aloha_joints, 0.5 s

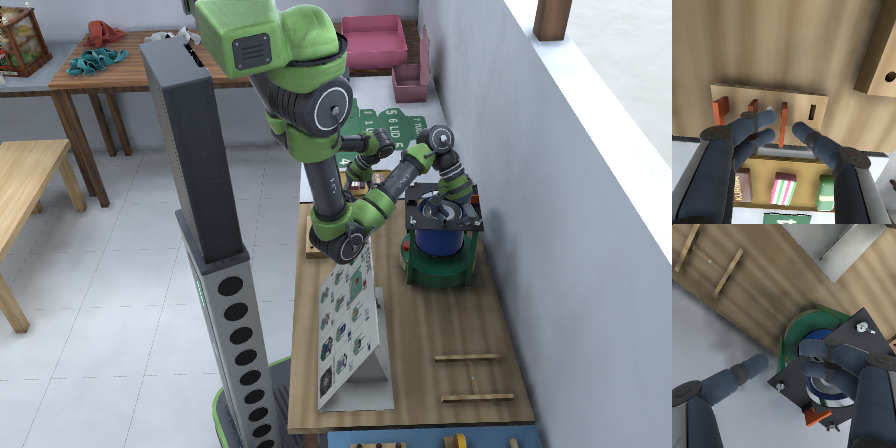R joints -17 2 113 -42 -106 -110, 470 -178 312, 0 0 -100, -37 93 0, 30, tips 0 -24 129, 12 23 131, -12 23 131. L joints 7 13 56 -20 -104 -30, 445 304 64, 0 0 -100, -91 41 0, 17, tips 0 18 145, 12 -17 146, -12 -16 146. Torso joints 837. Base. Camera -277 -1128 1327, 31 70 -65, 90 -43 -4
[0.123, 0.233, 0.981, -0.354, -1.821, -0.527, 0.14, 0.000, 0.018, 0.145, 0.012, -0.017, 0.146, -0.012, -0.016, 0.146, -0.291, 0.035, 1.972, -0.729, -1.846, -1.925, 0.24, 0.000, -0.024, 0.129, 0.012, 0.023, 0.131, -0.012, 0.023, 0.131, 0.837, 0.000, 0.000, 0.000]

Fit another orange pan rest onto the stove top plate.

[0.121, 0.273, 0.852, -0.346, -1.736, -0.493, 0.03, 0.000, 0.012, 0.145, 0.012, -0.007, 0.147, -0.012, -0.009, 0.146, -0.291, 0.035, 1.973, -0.729, -1.847, -1.925, 0.24, 0.000, -0.024, 0.129, 0.012, 0.024, 0.130, -0.012, 0.024, 0.131, 0.837, 0.000, 0.000, 0.000]
